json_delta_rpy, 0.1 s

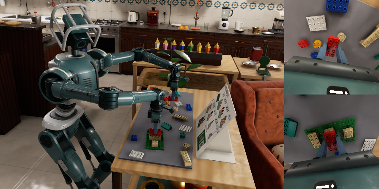R 512 -36 74, 1 0 -100, 22 -98 0, 30. L 520 397 89, -1 0 -100, 18 -98 0, 30. Base. Camera 790 -1253 811, -26 88 -39, 95 30 3

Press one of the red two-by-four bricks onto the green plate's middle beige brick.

{"right": {"position": {"x": 0.2, "y": 1.1, "z": -6.9}, "rotation": {"roll": 0.0, "pitch": 0.0, "yaw": 0.5}, "grip": 0.18}, "left": {"grip": 0.18}}
